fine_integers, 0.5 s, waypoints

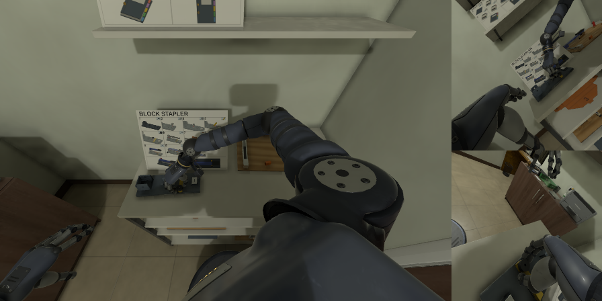R 484 -97 845, -1 -1 -100, 20 98 -1, 28, tips 13 24 124, 23 69 126, 6 66 125, -10 42 58, -22 41 52. L 424 225 957, 28 -32 -91, -58 70 -42, 96, tips 15 12 123, 21 -106 124, 4 -106 125, -13 -107 122, -28 -104 102. Base. Head -41 49. Camera 109 -50 1468, 49 -42 -76, -65 -76 0
48449,-9675,84513,-3144,-31195,105,2834,1251,2428,12396,2293,6876,12572,621,6648,12462,-971,4214,5763,-2206,4129,5239,42356,22488,95693,-9984,27505,-6114,9600,1505,1200,12308,2110,-10567,12423,401,-10621,12530,-1254,-10689,12155,-2814,-10438,10221,0,0,0,-7071,8624

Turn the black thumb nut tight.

48591,-9585,84478,10693,-29533,59,3045,1473,2424,12396,2398,6930,12549,668,7026,12472,-968,4103,6421,-2165,3963,5848,42382,22475,95677,-9988,27509,-6113,9600,1504,1197,12309,2112,-10566,12424,401,-10620,12530,-1257,-10691,12154,-2817,-10437,10222,4,-2,8,-7064,8623
